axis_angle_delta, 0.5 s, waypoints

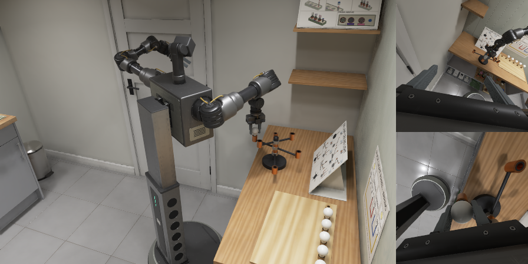R 533 -44 180, 0 0 -100, 94 -35 0, 43. L 389 509 519, 59 -59 -56, -64 -76 13, 110. Base. Camera -640 -1332 1186, 44 75 -50, 85 -53 -5

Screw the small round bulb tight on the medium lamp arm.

right position: -0.1 -0.1 0.1; rotation: 0.00 0.00 -1.00 59.2; gripper: 3.5
left position: 0.0 0.0 0.0
base: 0.0 0.0 0.0
